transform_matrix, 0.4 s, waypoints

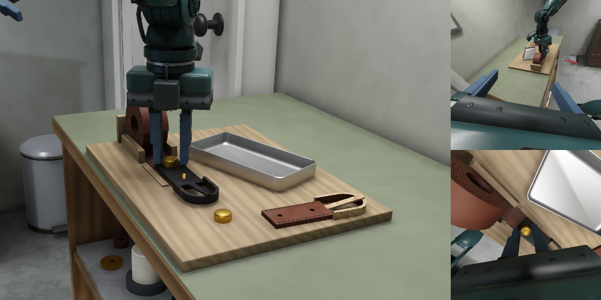R 455 -221 42, 1 -1 -100, 87 -49 1, 26. L 352 161 217, 49 -80 -33, -85 -36 -38, 110. Base. Camera 197 -920 329, 41 84 -35, 90 -43 4
right matrix: 0.487 0.873 0.005 0.455 0.873 -0.487 -0.011 -0.221 -0.007 0.010 -1.000 0.042; gripper: 0.026
left matrix: -0.185 -0.851 0.492 0.352 -0.472 -0.362 -0.804 0.161 0.862 -0.381 -0.335 0.217; gripper: 0.110
base: 0.000 0.000 0.000

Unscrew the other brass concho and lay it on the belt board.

right matrix: 0.491 0.871 0.005 0.455 0.871 -0.491 -0.011 -0.221 -0.007 0.010 -1.000 0.042; gripper: 0.012
left matrix: -0.186 -0.851 0.492 0.352 -0.472 -0.362 -0.804 0.161 0.862 -0.382 -0.335 0.217
